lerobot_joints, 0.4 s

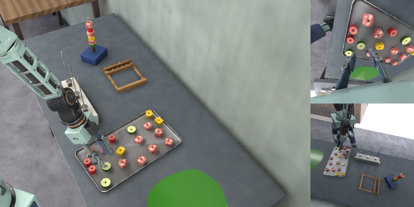R joints -19 35 -33 135 -22 12 100, 358 -171 79, 1 -39 -92, 100 5 -1, 48. Torso joints 376. Base. Camera -187 -550 1042, 65 22 -73, 33 -95 1
{"j1.pos": -19.2, "j2.pos": 34.7, "j3.pos": -33.0, "j4.pos": 135.2, "j5.pos": -21.8, "j6.pos": 11.7, "j7.pos": 99.9, "grip.pos": 35, "t1.pos": 376.3, "forward.pos": 0.0, "left.pos": 0.0, "turn_left.pos": 0.0}

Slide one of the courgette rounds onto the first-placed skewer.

{"j1.pos": -17.2, "j2.pos": 42.3, "j3.pos": -31.0, "j4.pos": 134.3, "j5.pos": -19.8, "j6.pos": 4.9, "j7.pos": 100.7, "grip.pos": 35, "t1.pos": 376.3, "forward.pos": 0.1, "left.pos": 0.2, "turn_left.pos": 0.0}
